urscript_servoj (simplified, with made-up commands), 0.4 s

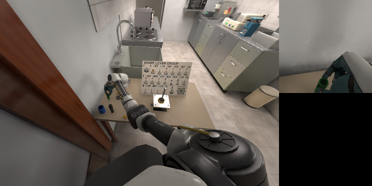R joints 48 -6 56 27 -70 -15, 659 -63 76, -11 36 -93, 92 38 4, 8, tips 15 31 124, 16 63 125, 7 44 69, -10 40 61, -21 39 55. Torso joints 333. Base. Head -29 46. Camera 86 -41 672, 58 -33 -75, -48 -88 2
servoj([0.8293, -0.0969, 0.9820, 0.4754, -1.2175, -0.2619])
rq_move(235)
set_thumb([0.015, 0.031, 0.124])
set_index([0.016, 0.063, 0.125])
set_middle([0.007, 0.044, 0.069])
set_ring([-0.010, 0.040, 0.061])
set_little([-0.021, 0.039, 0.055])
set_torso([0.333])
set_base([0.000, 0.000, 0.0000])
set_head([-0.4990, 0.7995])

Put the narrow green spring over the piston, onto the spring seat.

servoj([0.7068, 0.0239, 1.3687, 0.6070, -1.5129, -0.2298])
rq_move(255)
set_thumb([0.015, 0.038, 0.123])
set_index([0.016, 0.057, 0.124])
set_middle([0.007, 0.044, 0.065])
set_ring([-0.010, 0.041, 0.059])
set_little([-0.020, 0.040, 0.053])
set_base([0.000, 0.000, -0.0002])
